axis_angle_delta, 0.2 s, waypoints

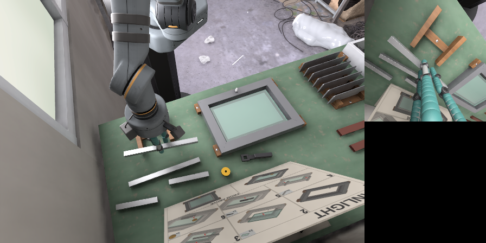R 374 -365 69, 1 -1 -100, -78 62 -1, 26. Base. Camera 640 -485 661, -39 33 -86, 75 66 -9

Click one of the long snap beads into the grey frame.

position: 0.8 3.8 1.5; rotation: 0.72 0.68 -0.14 0.9; gripper: 1.4
base: 0.0 0.0 0.0
